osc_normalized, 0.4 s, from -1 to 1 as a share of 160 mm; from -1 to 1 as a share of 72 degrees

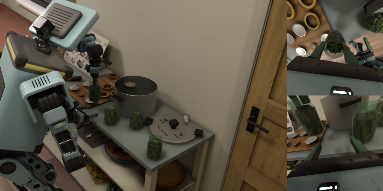R 346 85 52, 92 34 -20, 34 -94 -2, 92. L 411 192 170, 0 0 -100, -41 -91 0, 64. Base. Camera -151 -1441 1082, 42 76 -49, 89 -44 7

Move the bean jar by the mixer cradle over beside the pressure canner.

[0.000, 0.000, 0.000, 0.000, 0.000, 0.000, -0.66, -0.017, -0.435, -0.185, 0.003, 0.004, 0.038, 0.03, 0.000, 0.000, 0.000]
